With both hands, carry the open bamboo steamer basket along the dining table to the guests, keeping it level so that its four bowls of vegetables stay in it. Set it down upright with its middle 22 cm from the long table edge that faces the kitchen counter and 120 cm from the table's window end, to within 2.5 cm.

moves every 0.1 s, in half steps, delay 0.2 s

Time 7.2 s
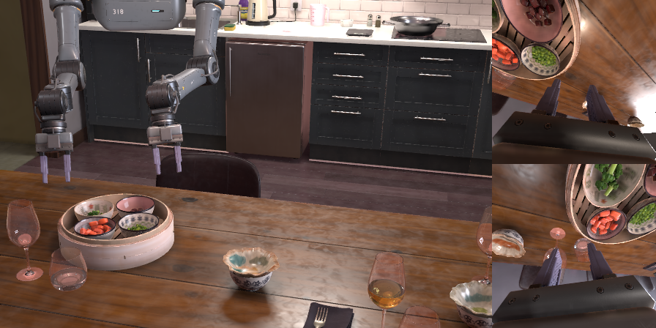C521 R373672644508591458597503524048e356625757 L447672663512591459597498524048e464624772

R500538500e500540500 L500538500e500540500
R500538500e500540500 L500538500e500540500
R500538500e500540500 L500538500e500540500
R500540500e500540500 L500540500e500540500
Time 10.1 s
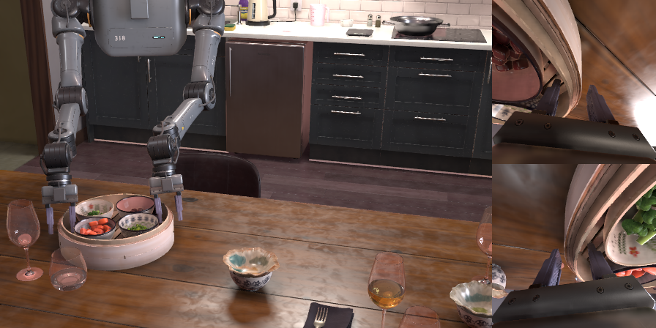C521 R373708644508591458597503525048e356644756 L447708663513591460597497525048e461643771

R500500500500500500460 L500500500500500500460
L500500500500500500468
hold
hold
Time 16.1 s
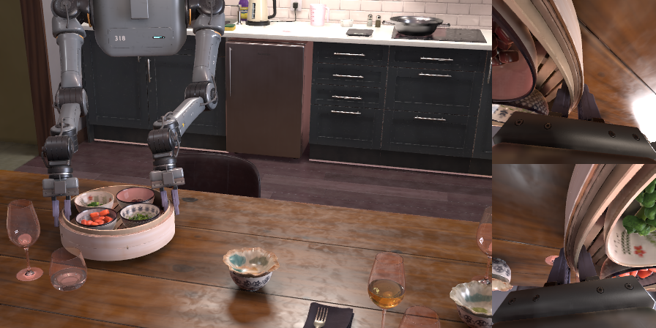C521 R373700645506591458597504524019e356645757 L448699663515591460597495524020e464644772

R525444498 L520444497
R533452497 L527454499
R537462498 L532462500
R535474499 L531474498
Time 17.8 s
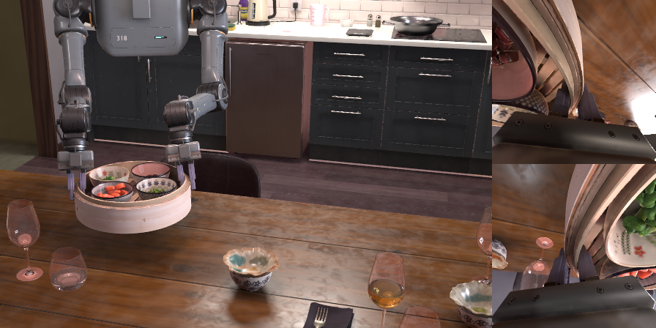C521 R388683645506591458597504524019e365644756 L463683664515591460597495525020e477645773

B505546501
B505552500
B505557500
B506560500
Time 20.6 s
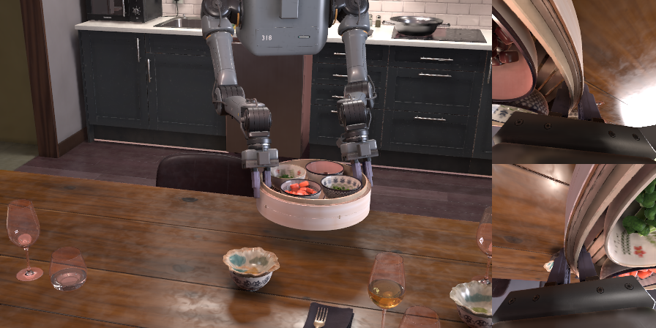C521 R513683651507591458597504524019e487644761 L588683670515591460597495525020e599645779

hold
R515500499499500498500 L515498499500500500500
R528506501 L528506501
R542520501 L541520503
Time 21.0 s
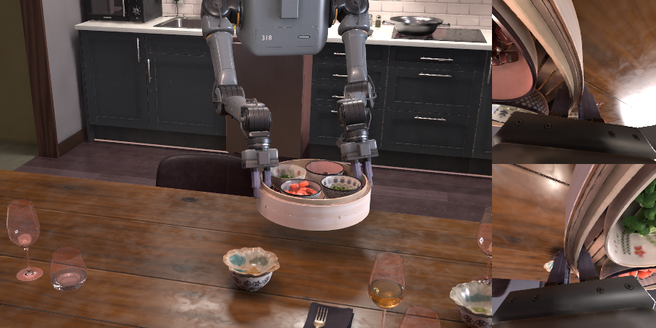C521 R514683651507590458597504524019e487644761 L589683670516590460597494525020e599645779

R547534501 L547534501
R540546501 L540546501
R532552500 L532554500
R521556499 L521558499
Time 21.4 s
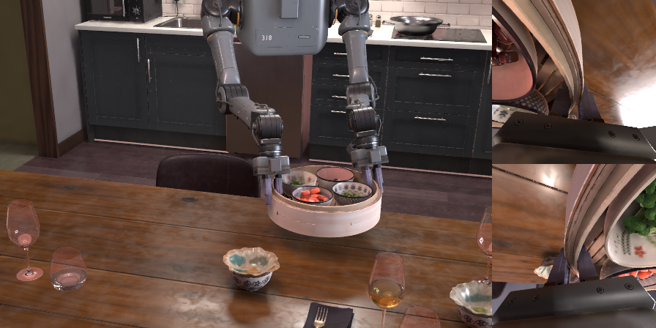C521 R524691652506590458597505525019e491642760 L598691671516590460597494525020e601647782

R513556500 L513556500
R506550500 L504550501
R501542497 L500542500
R499528496 L499530496
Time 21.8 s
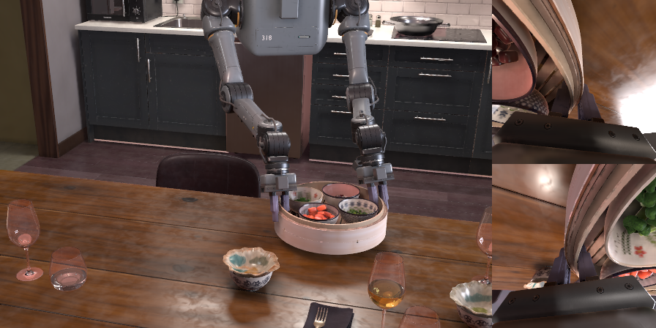C521 R527705652506590458597505525019e494641759 L602705671516590460597494525020e600647782

R501514496 L499516496
R501504497 L501504497
hold
hold
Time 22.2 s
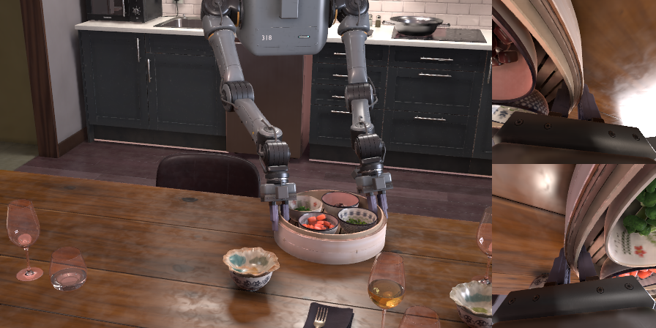C521 R527709651506590458597505525019e494639758 L601709670516591461597494525019e599646782

R501498502499500498500 L501496502500500500500
hold
L500496500
hold
hold
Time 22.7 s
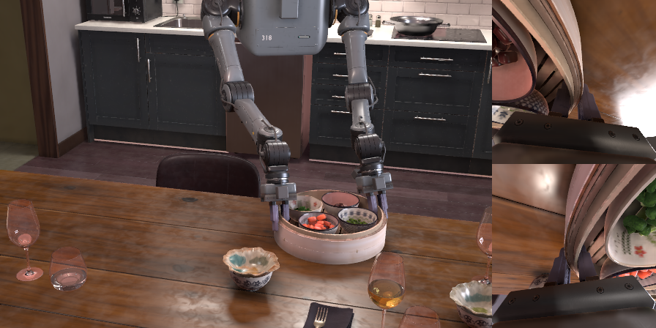C521 R527709652506590458597505525019e494640758 L601709671516591461597494525019e600647782

R500496500 L500494500500500500500
hold
hold
hold
hold
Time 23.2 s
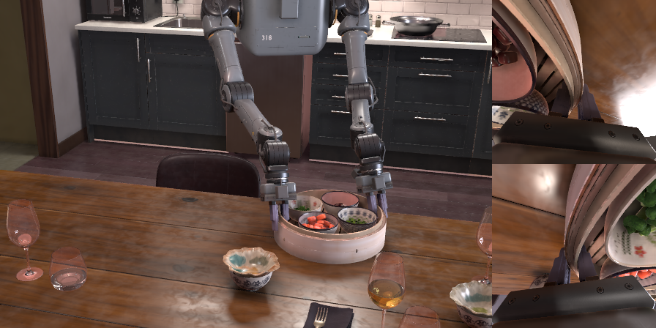C521 R527709652506590458597505525019e494640759 L601709671516591461597493524019e600647782

L499494498500500500500
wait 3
R501498497500500500529 L501500497498500501529
hold
hold
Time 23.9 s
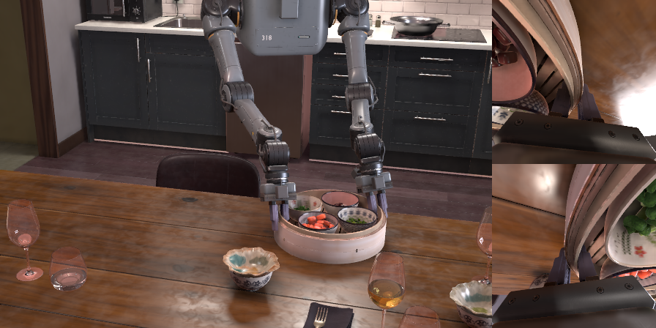C521 R527709652506590458597505525019e494640759 L601709671517591461597493524019e600647782

hold
hold
hold
hold
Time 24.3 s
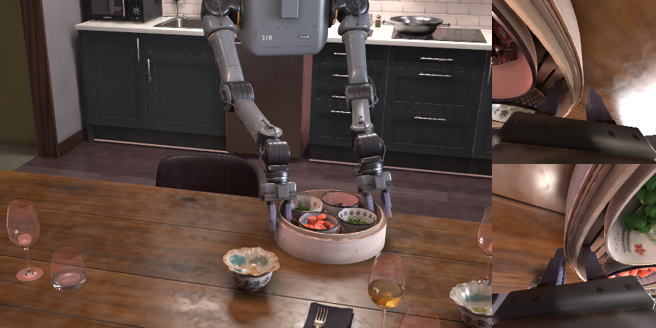C521 R527708652506590458597505525048e494640758 L602709671516590461597493524048e600647782

hold
R500496500 L500496500501500502500
R500480500 L499480498499498504500
R500460500 L499460498
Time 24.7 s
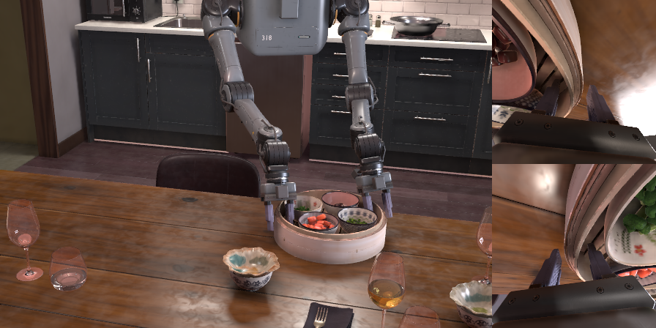C521 R527708652507590458597505525048e494640759 L601708671516591461597494524048e600647782

R499436504 L499438504
R496420512500502500500 L498420513
R492414528 L492414528
R490420539 L489420537
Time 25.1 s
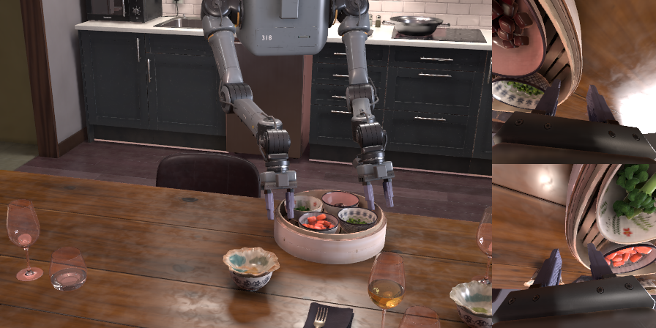C521 R526695653506590458597505524048e492643762 L601695672515591460597495525048e601648784

R489436544 L489436544
R489454537 L490454539
R494476521 L494478521
L497494505
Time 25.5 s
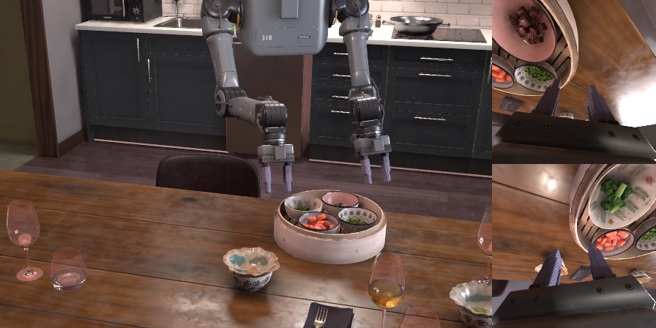C521 R524680662506590458597505524048e487648767 L599681681515590460597495525048e605651790

hold
hold
hold
hold
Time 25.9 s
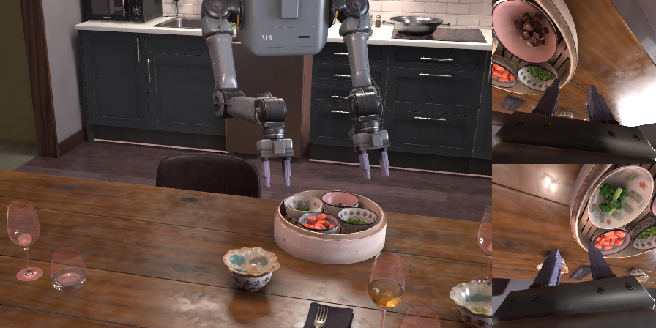C521 R524680662506590458597505524048e487648767 L599680681515591460597495525048e605651790

hold
hold
hold
hold
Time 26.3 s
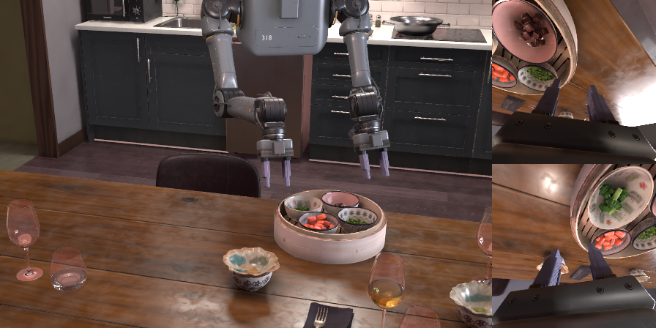C521 R524680662506590458597505524048e487648767 L599680681515591460597495525048e605651790

hold
hold
hold
hold
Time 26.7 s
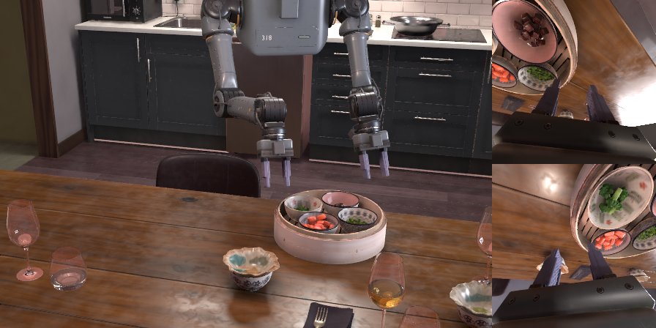C521 R524680662506590458597505524048e487648767 L599680681515591460597495525048e605651790

done
